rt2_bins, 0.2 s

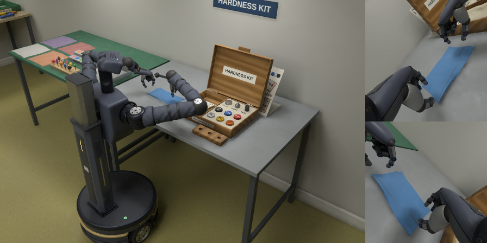R 497 -68 72, 5 12 -99, 89 45 10, 22, tips 15 22 125, 15 72 126, 7 44 74, -10 40 66, -22 39 60. L 460 137 74, 12 -2 -99, -92 38 -12, 21, tips 15 -21 124, 15 -72 125, 6 -44 74, -10 -41 66, -22 -39 60. Base. Camera -859 -1468 1123, 60 59 -55, 69 -72 -1

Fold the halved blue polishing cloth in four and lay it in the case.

0 135 130 130 128 132 150 198 128 128 128 128 128 128 128 128 128 128 128 128 128 128 128 129 126 129 134 129 106 198 128 128 128 128 128 128 128 128 128 128 128 128 128 128 128 128 128 128
